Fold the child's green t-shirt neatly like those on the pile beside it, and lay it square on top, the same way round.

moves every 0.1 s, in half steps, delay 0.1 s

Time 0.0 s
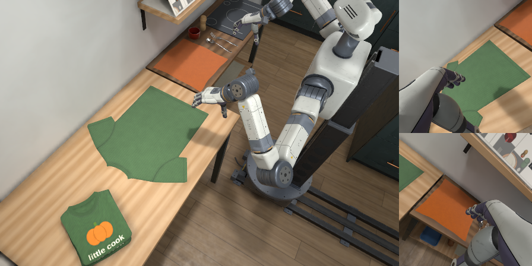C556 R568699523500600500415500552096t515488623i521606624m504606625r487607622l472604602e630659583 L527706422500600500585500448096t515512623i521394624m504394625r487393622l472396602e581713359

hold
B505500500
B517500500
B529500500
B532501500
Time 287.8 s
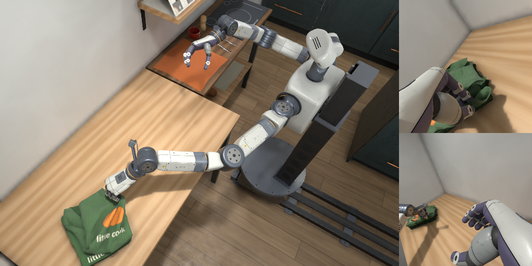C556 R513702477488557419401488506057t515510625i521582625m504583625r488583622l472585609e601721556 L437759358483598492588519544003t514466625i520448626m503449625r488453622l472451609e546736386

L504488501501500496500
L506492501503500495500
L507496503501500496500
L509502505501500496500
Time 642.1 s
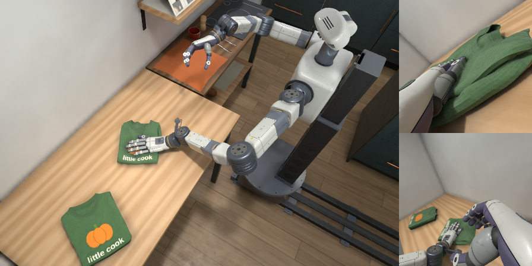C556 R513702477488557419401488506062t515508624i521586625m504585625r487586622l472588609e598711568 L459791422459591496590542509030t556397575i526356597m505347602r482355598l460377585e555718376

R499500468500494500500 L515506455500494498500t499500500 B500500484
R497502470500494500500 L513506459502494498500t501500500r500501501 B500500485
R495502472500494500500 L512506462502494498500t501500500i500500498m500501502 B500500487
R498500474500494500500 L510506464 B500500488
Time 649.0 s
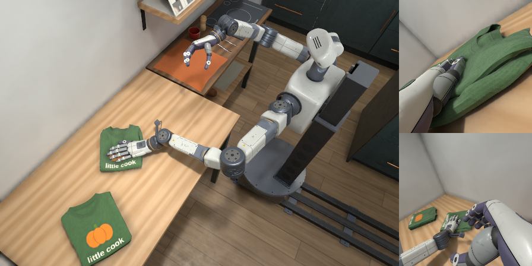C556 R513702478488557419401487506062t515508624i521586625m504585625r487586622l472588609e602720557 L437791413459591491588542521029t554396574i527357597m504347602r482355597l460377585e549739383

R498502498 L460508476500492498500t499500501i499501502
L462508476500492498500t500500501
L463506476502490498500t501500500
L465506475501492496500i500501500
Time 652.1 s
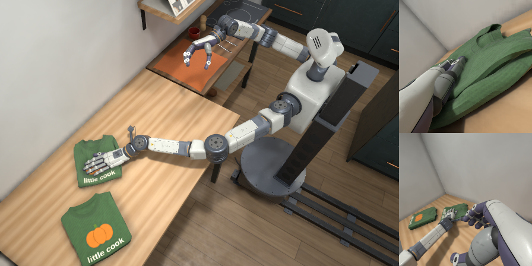C556 R513702478488557419401487506062t515508624i521586625m504585625r487586622l472588609e602720557 L415791398461591483583542536029t554395574i527357597m504347602r482355597l460377585e535745400

L498502500500500500500t502501500
L498496498m500501502
L500490498502500498500t503501500m500501502
L500478498
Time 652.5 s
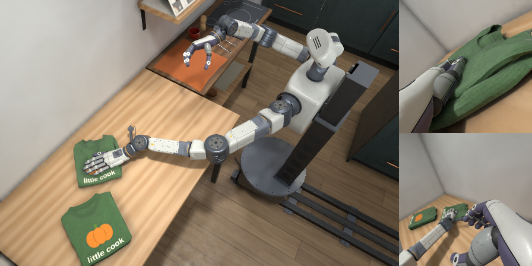C556 R513702477488557419401487506062t515508624i521586625m504585625r487586622l472588609e602720557 L415790398461591483583542535029t555396574i527357597m504347603r482356598l460377585e536745400

L500468498m500501501
L500458498i500499499m500499499r500499499
L500454500m500499498
L502452500m500499498
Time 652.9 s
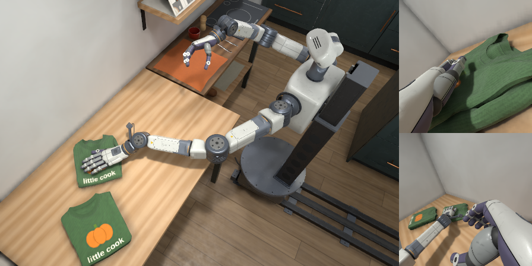C556 R513702477488557419401487506062t515508624i521586625m504585625r487586622l472588609e602720557 L415783398462591484584541536029t556396574i527357597m504347603r482356598l460377585e536743399

L502450500498500502500m500498497
L504450497m500497497
L506448497
L506450499
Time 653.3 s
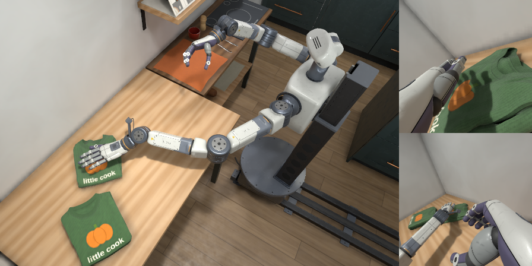C556 R513702477488557419401487506062t515508624i521586625m504585625r487586622l472588609e602720557 L416773398461590483583543536030t556396574i527356597m504347603r482355598l460377585e537741398

L506452499500500502500m500498498
L506456499m500499499
L506460497m500499499
L506466499
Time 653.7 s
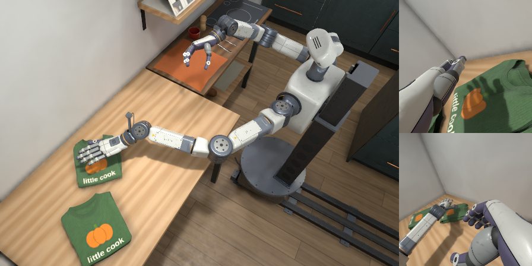C556 R513702477488557419401487506062t515508624i521586625m504585625r487586622l472588609e602720557 L417762397460590483583543536030t556396574i527356597m504345601r482355598l460377585e538739396

L506472499498500502500
L504482499
L502492498
hold
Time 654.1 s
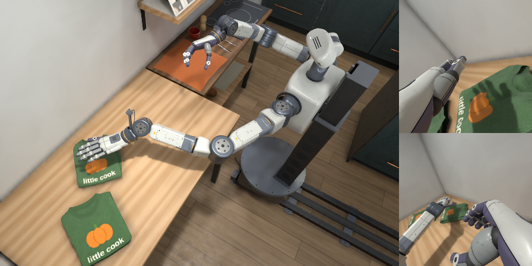C556 R513702477488557419401487506062t515508624i521586625m504585625r487586622l472588609e602720557 L418758397459590483582544535031t556396574i527356597m504345600r482355598l460377585e538738395

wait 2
Lt505503502i499503503m500501501
Lt520524515i498510511m500509509r501503503l500500501
Lt519553533i496525521m500524518r502512511l503504506
Lt493579544i495532522m500536520r504524518l507511512
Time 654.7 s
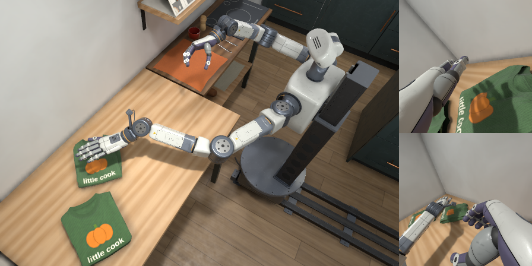C556 R513702477488557419401487506062t515508624i521586625m504585625r487586622l472588609e602720557 L418758397459590483582544535037t569409583i525363604m504351607r483357600l460377585e538738395

Lt448590536m500534515r504529518l509513512
Lt447565518i498513507m500521507r503519510l508513511
Lt461532503i500506503m500512502r502514506
Lt484515497
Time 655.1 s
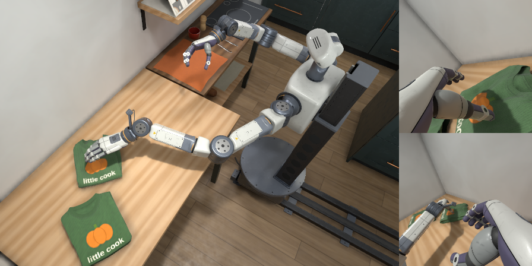C556 R513702477488557419401487506062t515508624i521586625m504585625r487586622l472588609e602720557 L418758397459590483582544535096t527503626i521392623m504389625r487387619l470392600e538738395

Lt491507498r500505502l502503502
Lt495495500i500509501m500507500r500508501l502505503
L500500498496504499500t498488501i500512501m500513500r500513500l501509505
L499500496491510497500t499486500i500513500m500513500r500512500
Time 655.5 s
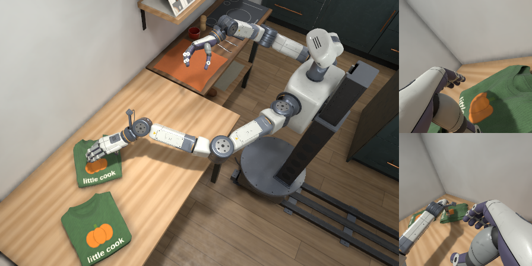C556 R513702477488557419401487506062t515508624i521586625m504585625r487586622l472588609e602720557 L418758397459590483583544535093t515507624i521400625m504397625r488397622l472398603e538738395

L499500494489512498500t500489500i500512500m500512500r500511500
L501500494488512498500t500489500i500513500m500512500r500512500l500506503
L501500492486514498500t500488500i500512500m500512500r500512500l500507503
L500500490485516496500t500495500i500505500m500511500r500511500l501511502
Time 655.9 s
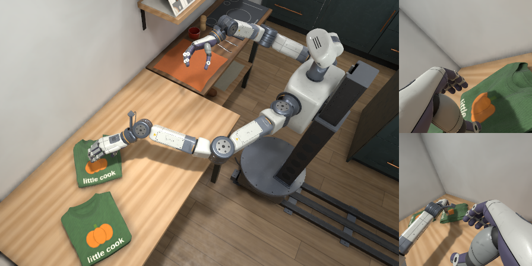C556 R513702477488557419401487506062t515508624i521586625m504585625r487586622l472588609e602720557 L418758396459589479585545526065t515493624i521415625m504412625r488411622l472405607e539738394

L500500490485516496500t500496500i500504500m500505500r500505500l501507501
L500498490483518497500t500497500i500502500m500503500r500504500l500504500
L500500490481520497500t500496500i500503500m499500500l500505500
L500500488481520497500t500498500i500501500m500501500r500501500l500504500
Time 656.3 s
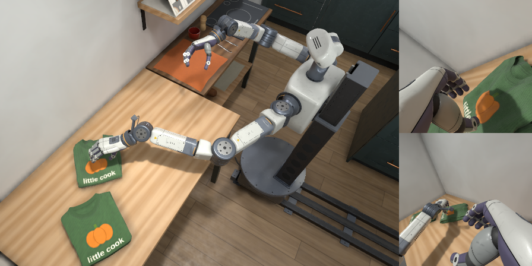C556 R513702477488557419401487506062t515508624i521586625m504585625r487586622l472588609e602720557 L418758393458587473589545508048t515485624i521422625m504421625r488421622l473416609e541738392

L500500488479520497500t500496500i500503500m500502500l500503500
L500500488479522497500t500501500i500499500m500501500
L500500488479522497500t500501500i500499500
L500500488479522495500
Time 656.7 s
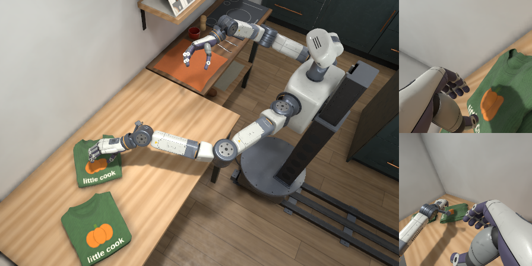C556 R513702477488557419401487506062t515508624i521586625m504585625r487586622l472588609e602720557 L418758391456584468589544490044t515483624i521424625m504423625r488422622l473420609e542738391

L502500488477522496500
L502500488477524496500
L502500486477524496500
L500500486479524497500
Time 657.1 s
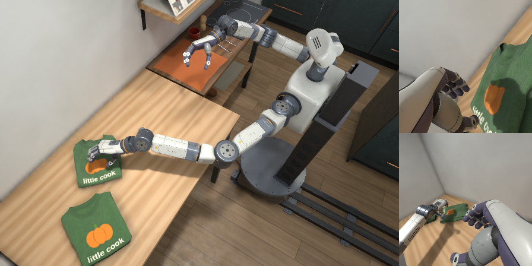C556 R513702477488557419401487506062t515508624i521586625m504585625r487586622l472588609e602720557 L418757388452579462587537467047t515484624i521423625m504423625r488422622l472420609e543738389

L500500486479524497500
L502500486477522496500
L502500488477522496500
L500500488479522495500
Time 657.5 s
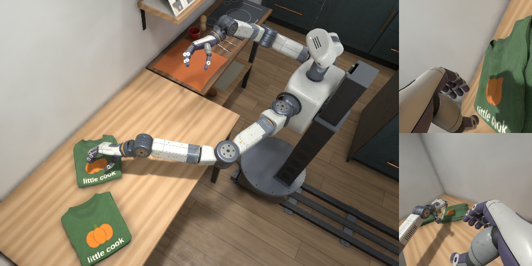C556 R513702477488557419401487506062t515508624i521586625m504585625r487586622l472588609e602720557 L418757385447574458581528448047t515484624i521423625m504423625r488422622l472420609e543738389

L500502488479522495500
L500502488479520497500
L502500488481520497500
L502500488481518497500
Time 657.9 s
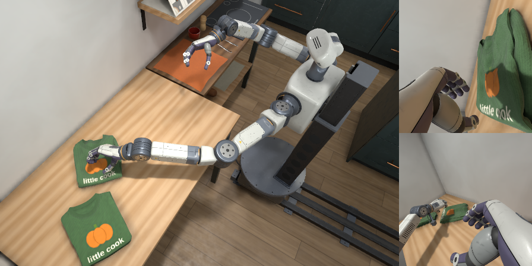C556 R513702477488557419401487506062t515508624i521586625m504585625r487586622l472588609e602720557 L418757383443569456573519435047t515484624i521423625m504423625r488422622l472420609e542738390

L500500490483518497500
L501502492483516497500
L501500492486514498500
L501500492488514498500
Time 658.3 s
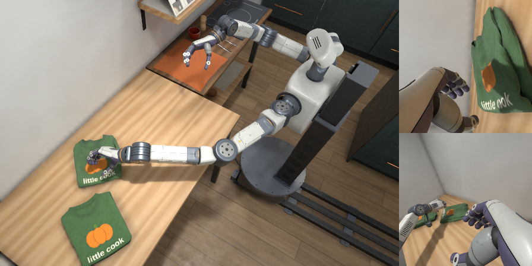C556 R512702477488557419401487506062t515508624i521586625m504585625r487586622l472588609e602720557 L418757380438565455564507423047t515484624i521423625m504423625r488422622l472420609e541737392

L501498492489512498500
L501500494489510498500
L499500496494506499500
hold
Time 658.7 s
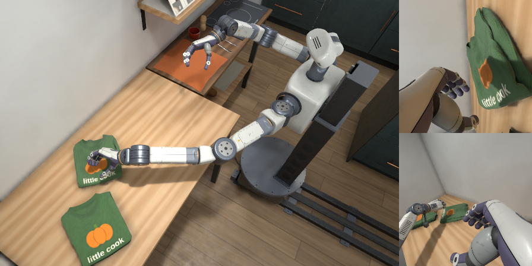C556 R513702477488557419401487506062t515508624i521586625m504585625r487586622l472588609e602720557 L418757379435562455557500418047t515484624i521423625m504423625r488422622l472420609e540737393

hold
hold
L500506498t500497500i500501500m500501500r500502500l500502500
L498512498500498500500t500492499i500504500m500502500
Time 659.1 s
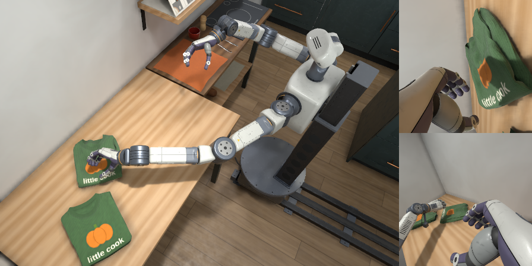C556 R513702477488557419401487506062t515508624i521586625m504585625r487586622l472588609e602720557 L418757379435562456557500418047t515484624i521423625m504423625r488422622l472420609e539737394

L495516497502498502500t500497500i500501500m500501500
L496518499502498502500t500501500i500501500m500501500
L495522497502496502500
L495524497502496502500
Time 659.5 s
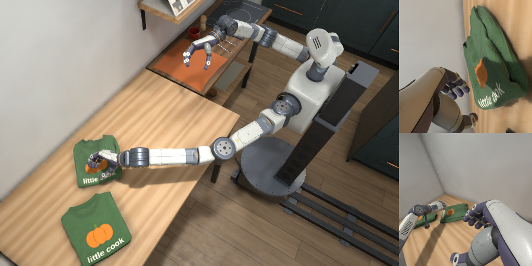C556 R513702477488557419401487506062t515508624i521586625m504585625r487586622l472588609e602720557 L417760378435562455558502419041t515481624i521425625m504424625r488423622l472421609e539738394

L494526499503496504500
L494526499503498504500
L496526499504498501500
L498524498504496501500
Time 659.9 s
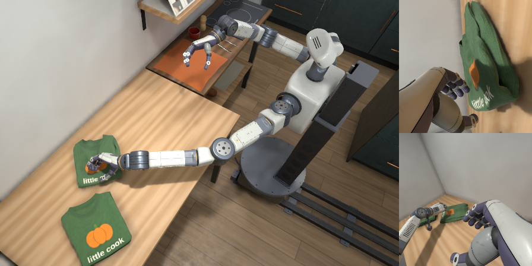C556 R513702477488557419401487506062t515508624i521586625m504585625r487586622l472588609e602720557 L416766378435561455560505420042t515482624i521425625m504425625r488423622l472421609e539740394

L498522498e503500495
L498522498502498502500
L498516498502498502500
L498516500502498502500
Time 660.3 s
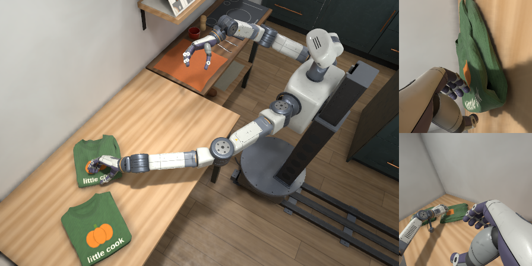C556 R513702477488557419401487506062t515508624i521586625m504585625r487586622l472588609e602720557 L415771377436562455562507422042t515482624i521425625m504425625r488423622l472421609e539741394

hold
hold
hold
L500500500
L500506500
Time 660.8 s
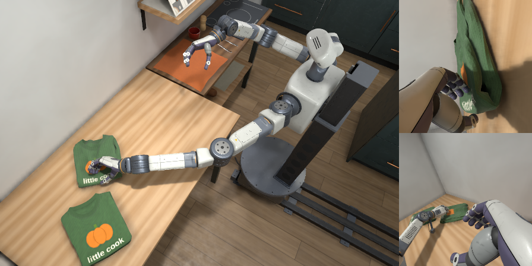C556 R513702477488557419401487506062t515508624i521586625m504585625r487586622l472588609e602720557 L415772378435562455562508422042t515482624i521425625m504425625r488423622l472421609e539741394

L500510500
L500512500
L500512500
L500510500
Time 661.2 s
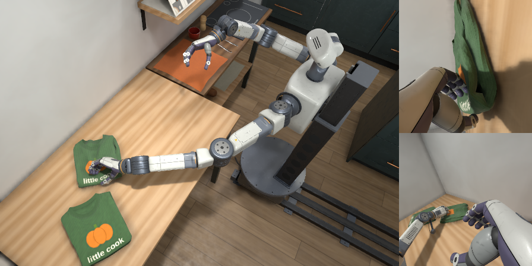C556 R513702477488557419401487506062t515508624i521586625m504585625r487586622l472588609e602720557 L415774377435562455562508422042t515482624i521425625m504425625r488423622l472421609e539741394

L500508500i500499500
L500506500
hold
hold
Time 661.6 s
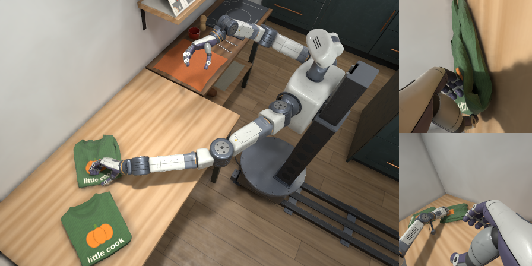C556 R513702477488557419401487506062t515508624i521586625m504585625r487586622l472588609e602720557 L415775378435562455562508422043t515482624i521424625m504425625r488423622l472421609e539742394

hold
hold
L500506500
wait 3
L498504500t500495500i501504500m500505500r500505500l500504500
hold
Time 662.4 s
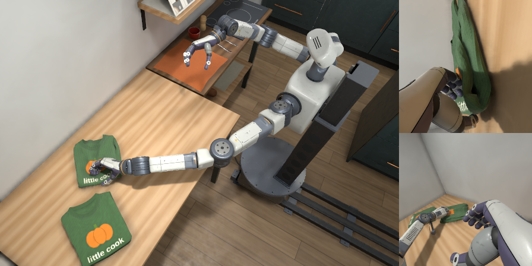C556 R513702478488557419401487506062t515508624i521586625m504585625r487586622l472588609e602720557 L415775378435562455562509422042t515482624i520424625m504425625r488424622l472422609e540742393

L496506501i501504500m500505500r500505500l500504500
L496506501t500496500i501504500m500505500r500505500l500504500
L498504502t500496500i501504500m500505500r500505500l500504500
L498504502t500496500i500504500m500505500r500505500l500505500
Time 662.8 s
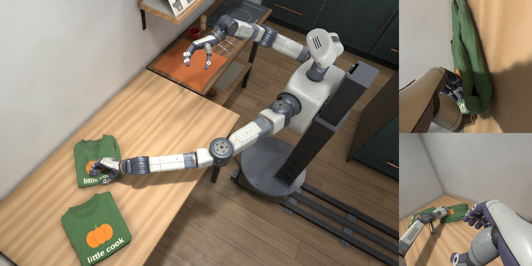C556 R513702478488557419401487506062t515508624i521586625m504585625r487586622l472588609e602720557 L415775378435562455562509422030t515476624i521429625m504433625r488432622l472428609e539742394

L498506502t500496500i500505500m500505500r500505500l500505500
L496506503t500496500m500505500r500505500l500505500
Lt500495500i501505500m500505500r500505500l500506500
L496506501t500495500i501506500m500505500r500505500l500506500
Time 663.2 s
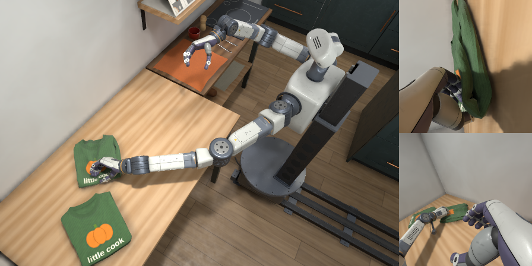C556 R513702478488557419401487506062t515508624i521586625m504585625r487586622l472588609e602720557 L414775379435562455562509422021t515471624i520432626m504439625r488438622l472435609e539742395

Lt500495500i501506500m500505500r500505500l500506500
L496506503t500495500i501507500m500505500r500505500l500506500
Lt500495500i501507499m500505500r500505500l501506500
L498506502t500494500i500508499m500505500r500505500l501506500
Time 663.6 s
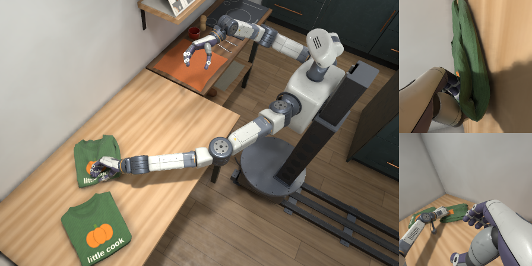C556 R513702478488557419401487506062t515508624i521586625m504585625r487586622l472588609e602720557 L414775379435562455562509422012t514467625i521436626m504444625r488443622l472441609e538742395

L498508500t501494500i500508499m500505500r500505500l500506500
L498506500t501494500m500505500r500506500l500506500
Lt501492499i500507499m500506499r500506500l500505500
Lt500491499i500502499
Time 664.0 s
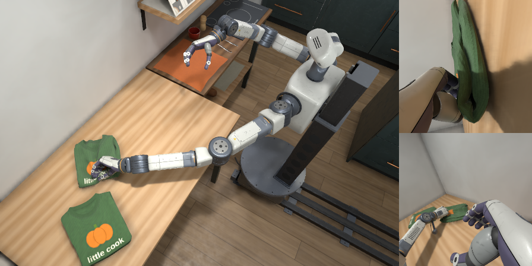C556 R513702478488557419401487506062t515508624i521586625m504585625r487586622l472588609e602720557 L414775380435562455562509422003t515464626i521442626m504448626r488450622l472449610e538742396

Lt501489497i500504499m500504498
Lt502478492i500510496m501507496
Lt504468485i500516493m501510494
L498506500t504466484i499517493m502512494
hold
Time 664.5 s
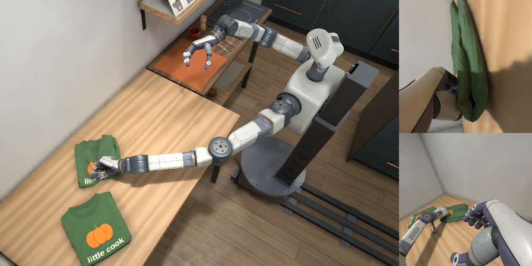C556 R513702478488557419401487506062t515508624i521586625m504585625r487586622l472588609e602720557 L414775380435562455562508422000t515460625i521444625m504448627r488453622l472451610e538742396

hold
hold
hold
L500498500500500500500
L500496500498500500500
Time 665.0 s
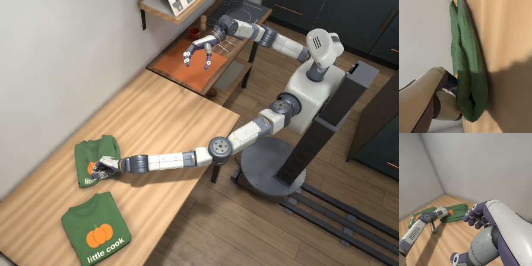C556 R513702478488557419401487506062t515508624i521586625m504585625r487586622l472588609e602720557 L414775380435562455562508422000t516461625i519445625m507447627r488453622l472451610e538742395

L500492500498500502500
L498488500498500502500
L500484498498498502500
L500484500498498502500
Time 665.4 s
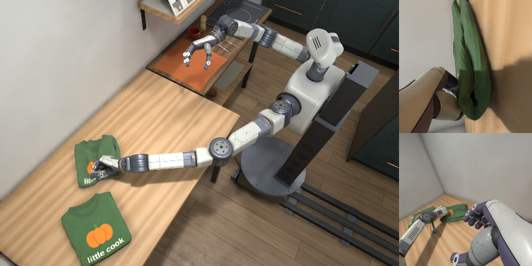C556 R513702477488557419401487506062t515508624i521586625m504585625r487586622l472588609e602720557 L414773379435560454562508422000t516460625i519445625m507447627r488453622l472451610e539742395

L502484498496500503500
L502482498497500505500
L502480498
L502480498498500502500
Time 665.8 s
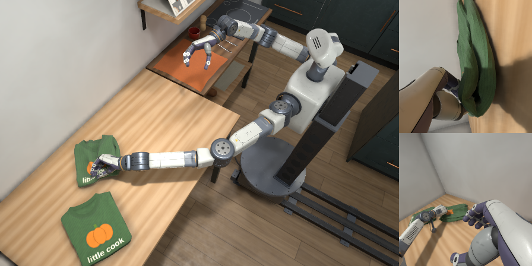C556 R513702477488557419401487506062t515508624i521586625m504585625r487586622l472588609e602720557 L414769379434558453562508422000t516460625i519445625m507447627r488453622l472451610e540741393

L502482498498500502500
L501484496499498504500
L501486496499498504500
L501486496
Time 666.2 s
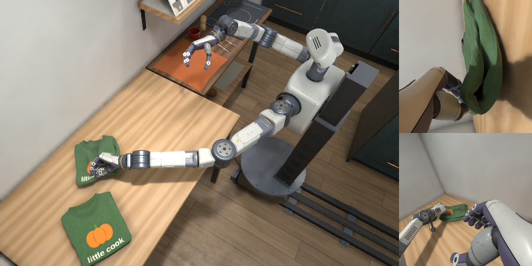C556 R513702477488557419401487506062t515508624i521586625m504585625r487586622l472588609e602720557 L414766378433556452563509423000t516460625i519445625m507447627r488453622l472451610e541740392

L502488498498500502500
L502490498
L502494498498500500500
hold
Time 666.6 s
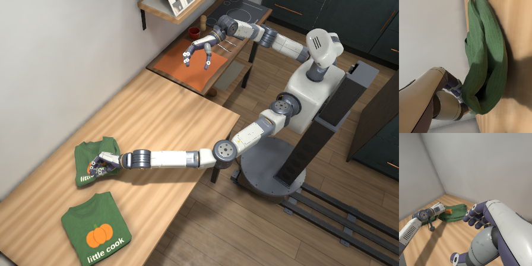C556 R513702477488557419401487506062t515508624i521586625m504585625r487586622l472588609e602720557 L414763378432554451563509423000t516460625i519445625m507447627r488453622l472451610e542739390

hold
hold
L499498494
L500496490498498502500
L500494486499496504500
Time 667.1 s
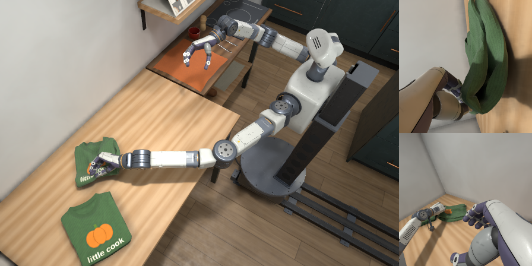C556 R513702477488557419401487506062t515508624i521586625m504585625r487586622l472588609e602720557 L414763377432554451563508423000t516460625i519445625m507447627r488453622l472451610e542739391

L499492484497496505500
L501492480497496505500
L501492480497496505500
L500492476497496505500
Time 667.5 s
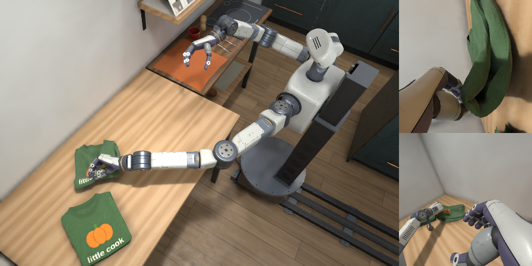C556 R512702477488557419401487506062t515508624i521586625m504585625r487586622l472588609e602720557 L414761373432551448565509424000t516460625i519445625m507447627r488453622l472451610e542739390

L500492476497496505500
L502492473497496505500
L503492471496496503500
L503494469496494503500
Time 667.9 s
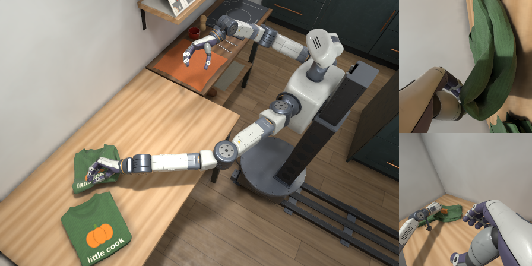C556 R512702477488557419401487506062t515508624i521586625m504585625r487586622l472588609e602720557 L414760368432548445567509426000t516460625i519445625m507447627r488453622l472451610e542739390

L503496469496494503500
L505498469496494503500
L507498468496494503500
L507498466496494503500
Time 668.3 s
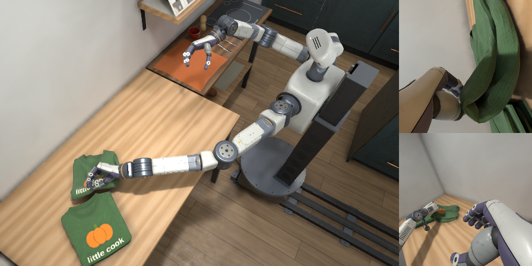C556 R512702477488557419401487506062t515508624i521586625m504585625r487586622l472588609e602720557 L415759361433545441569509429000t516460625i519445625m507447627r488453622l472451610e542739390

L507498466496496503500
L507500468496496503500
L509502470496496503500
L511502470496496501500
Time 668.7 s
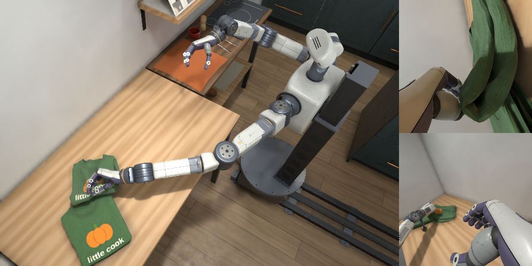C556 R512702477488557419401487506062t515508624i521586625m504585625r487586622l472588609e602720557 L417759354435542437572508431000t516460625i519445625m507447627r488453622l472451610e543739389

L511500470496496501500
L510502472
L510502474498498500500
L510502476498498500500
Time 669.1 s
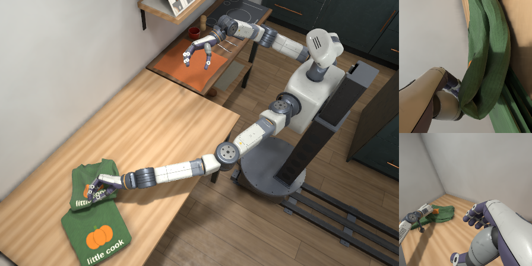C556 R512702478488557419401487506062t515508624i521586625m504585625r487586622l472588609e602720557 L419759348436541435573507432000t516460625i519445625m507447627r488453622l472451610e544739388

L511502478498498500500
L509502478498498500500
L507500481
L508502485498498500500
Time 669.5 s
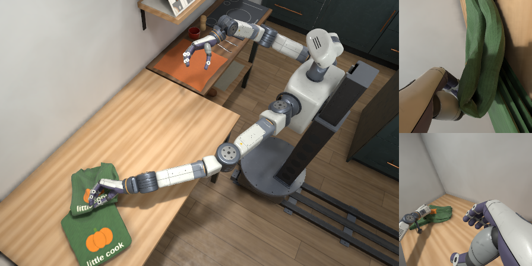C556 R513702477488557419401487506062t515508624i521586625m504585625r487586622l472588609e602720557 L421759344436540434574506433000t516460625i519445625m507447627r488453622l472451610e545739387

L506502487
L505500491
hold
L500500500
